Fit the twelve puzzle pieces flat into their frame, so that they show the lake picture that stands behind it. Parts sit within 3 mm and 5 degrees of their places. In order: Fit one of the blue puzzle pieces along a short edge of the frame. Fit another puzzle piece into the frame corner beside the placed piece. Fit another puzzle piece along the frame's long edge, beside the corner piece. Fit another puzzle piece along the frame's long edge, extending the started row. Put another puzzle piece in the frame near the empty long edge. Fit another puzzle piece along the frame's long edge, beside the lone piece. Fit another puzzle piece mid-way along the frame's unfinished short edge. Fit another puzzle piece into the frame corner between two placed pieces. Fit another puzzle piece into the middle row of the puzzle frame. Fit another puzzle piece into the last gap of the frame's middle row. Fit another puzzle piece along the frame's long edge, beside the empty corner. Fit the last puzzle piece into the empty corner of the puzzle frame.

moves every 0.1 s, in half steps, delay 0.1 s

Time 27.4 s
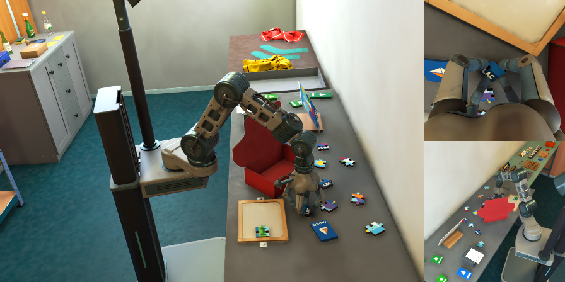C532 R554753537500600500541500591037t500472657i528500657m500527658r471500656e501647563

Rt500505500m500495500
Rt500505500m500494500
Rt500505500m500499500
Rt500506500
Rt500506500m500500499
Rt500507499
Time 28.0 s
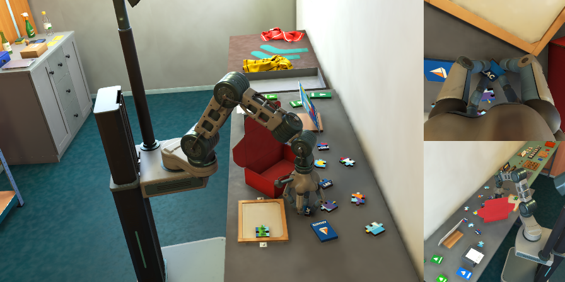C532 R554753536500600500541500591031t500476658i529500657m500526658r469500657e501647563

R499504502t500507499
Rt500507499
Rt500506500
Rt500502499i496500499m500495498r503500499
Rt500504497i492500497m500491496r507500497
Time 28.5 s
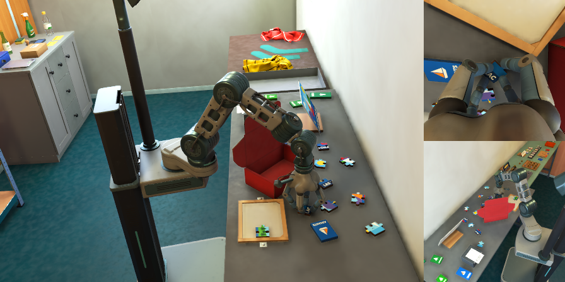C532 R554752536500600500541500591024t500484658i530500658m500527658r469500657e501647563

Rr507500498
hold
Rm500491497
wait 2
R499496502
R499486502500502500500
R496472498500508500500
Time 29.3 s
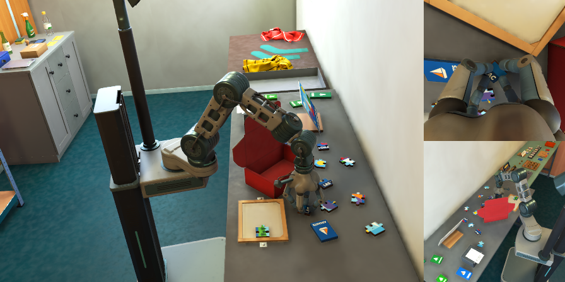C532 R554752537500600500541500591024t500484657i526500656m500527658r473500656e500647563

R488462492500520500500
R473464486500544500500
R460470481500566500500
R453476478500582500500
R450480474500588500500
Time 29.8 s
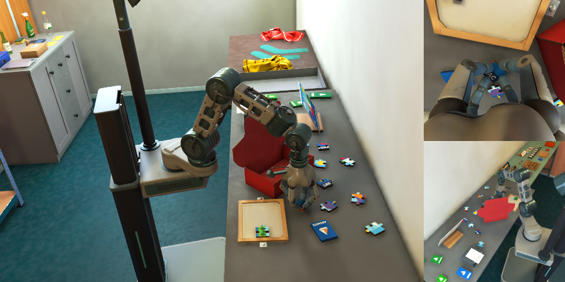C532 R549744534500600500567500574024t500484657i526500656m500527658r473500656e494643565

R447486472500590500500e462488499
R444490473502590501500
R441496471502592501500
R442502472501592503500
R444502473499590502500
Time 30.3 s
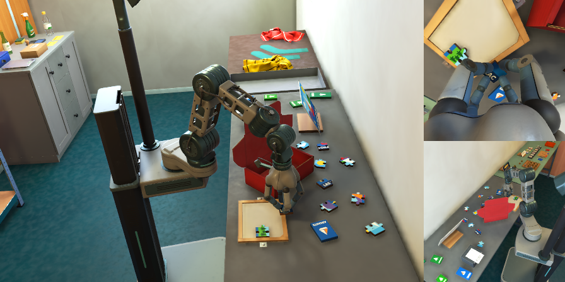C532 R534741527501600500600499500024t500484657i526500656m500527658r473500656e484639565

R444500473500590500500
R444502473500590500500
R444506473500590500500
R444510473499590502500
R446508474499588502500
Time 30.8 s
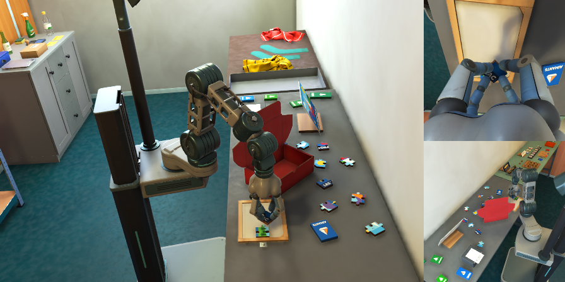C532 R519742520500600500566500425024t500484657i526500656m500527658r473500656e479638566

R451510477500580500500
R459514479500568500500
R472522485500548500500
R486524493500528500500
R495518497500512500500
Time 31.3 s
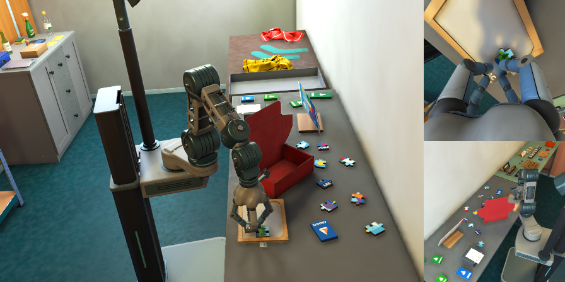C532 R507746514500600500505500400024t500484657i526500656m500527658r473500656e477638564

R496508498499504502500
R498502499
R499500502500500500500t500503498i497500499m500492497r502500499
Rt500503499i498500500m500493498r501500500
R500500500
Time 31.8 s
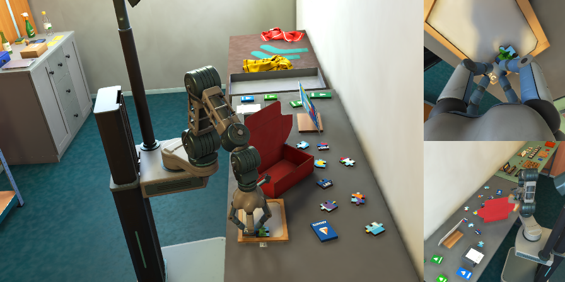C532 R506748513500600500499500400024t500484657i526500656m500527658r473500656e478639563

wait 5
R502500501
hold
hold
hold
R497500501
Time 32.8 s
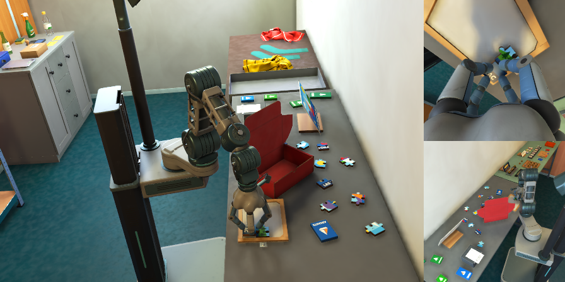C532 R506748514500600500499500400024t500484657i526500657m500527658r473500657e478639563

R497502501
R498506499
R500508500
R499508502500498500500
R501508503
